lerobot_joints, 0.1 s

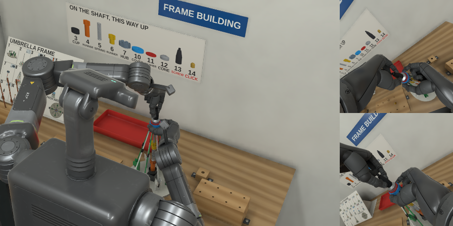R joints 31 9 -41 107 -3 -48 109, 547 74 281, 41 88 -26, 91 -42 0, 22, tips 15 22 124, 15 72 125, 6 45 62, -11 43 56, -22 42 51. L joints 103 30 -91 97 66 -80 70, 548 80 330, -2 0 -100, -100 0 2, 6, tips 16 -33 124, 15 -63 125, 7 -45 69, -10 -41 61, -21 -40 56. Torso joints 280. Base. Camera -572 -457 1247, 74 32 -59, 44 -90 6
{"right_j1.pos": 31.4, "right_j2.pos": 8.8, "right_j3.pos": -41.4, "right_j4.pos": 106.7, "right_j5.pos": -3.2, "right_j6.pos": -48.0, "right_j7.pos": 108.7, "right_grip.pos": 23, "right_thumb_x.pos": 15.1, "right_thumb_y.pos": 21.6, "right_thumb_z.pos": 124.1, "right_index_x.pos": 14.7, "right_index_y.pos": 72.1, "right_index_z.pos": 125.5, "right_middle_x.pos": 6.1, "right_middle_y.pos": 45.3, "right_middle_z.pos": 62.4, "right_ring_x.pos": -10.6, "right_ring_y.pos": 42.9, "right_ring_z.pos": 55.7, "right_little_x.pos": -22.1, "right_little_y.pos": 41.6, "right_little_z.pos": 50.9, "left_j1.pos": 102.6, "left_j2.pos": 29.5, "left_j3.pos": -90.5, "left_j4.pos": 97.4, "left_j5.pos": 65.6, "left_j6.pos": -80.0, "left_j7.pos": 70.0, "left_grip.pos": 6, "left_thumb_x.pos": 15.7, "left_thumb_y.pos": -33.1, "left_thumb_z.pos": 124.1, "left_index_x.pos": 15.3, "left_index_y.pos": -62.9, "left_index_z.pos": 124.9, "left_middle_x.pos": 6.8, "left_middle_y.pos": -44.6, "left_middle_z.pos": 69.2, "left_ring_x.pos": -10.0, "left_ring_y.pos": -41.5, "left_ring_z.pos": 61.4, "left_little_x.pos": -21.4, "left_little_y.pos": -40.3, "left_little_z.pos": 55.7, "t1.pos": 279.7, "forward.pos": 0.0, "left.pos": 0.0, "turn_left.pos": 0.0}

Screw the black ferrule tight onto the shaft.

{"right_j1.pos": 31.5, "right_j2.pos": 8.8, "right_j3.pos": -41.4, "right_j4.pos": 106.7, "right_j5.pos": -3.2, "right_j6.pos": -48.0, "right_j7.pos": 108.7, "right_grip.pos": 8, "right_thumb_x.pos": 15.7, "right_thumb_y.pos": 34.8, "right_thumb_z.pos": 121.2, "right_index_x.pos": 16.4, "right_index_y.pos": 58.4, "right_index_z.pos": 122.6, "right_middle_x.pos": 6.1, "right_middle_y.pos": 45.4, "right_middle_z.pos": 62.3, "right_ring_x.pos": -10.8, "right_ring_y.pos": 43.1, "right_ring_z.pos": 55.3, "right_little_x.pos": -21.3, "right_little_y.pos": 40.8, "right_little_z.pos": 51.7, "left_j1.pos": 102.6, "left_j2.pos": 29.5, "left_j3.pos": -90.5, "left_j4.pos": 97.4, "left_j5.pos": 65.6, "left_j6.pos": -80.0, "left_j7.pos": 70.1, "left_grip.pos": 0, "left_thumb_x.pos": 13.5, "left_thumb_y.pos": -44.8, "left_thumb_z.pos": 120.8, "left_index_x.pos": 17.2, "left_index_y.pos": -50.2, "left_index_z.pos": 121.5, "left_middle_x.pos": 6.8, "left_middle_y.pos": -44.7, "left_middle_z.pos": 68.6, "left_ring_x.pos": -10.2, "left_ring_y.pos": -41.4, "left_ring_z.pos": 60.5, "left_little_x.pos": -21.7, "left_little_y.pos": -40.4, "left_little_z.pos": 55.0, "t1.pos": 279.7, "forward.pos": 0.0, "left.pos": 0.0, "turn_left.pos": 0.0}
